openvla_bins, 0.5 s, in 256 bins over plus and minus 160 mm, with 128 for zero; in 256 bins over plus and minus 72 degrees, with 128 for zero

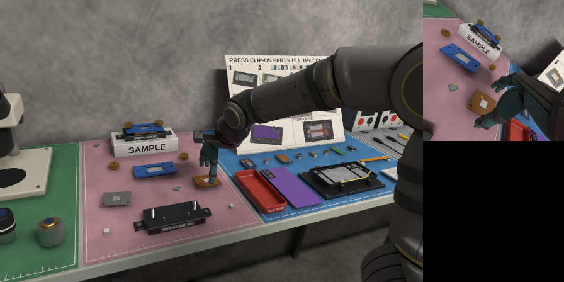R -8 70 699, -17 91 37, -22 -40 89, 69, tips 13 -1 105, 20 80 106, 5 80 105. Base. Camera 407, 7 -90 -43

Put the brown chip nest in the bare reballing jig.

128 127 129 129 126 127 218 128 128 128 128 128 128 128 128 128 128 128 128
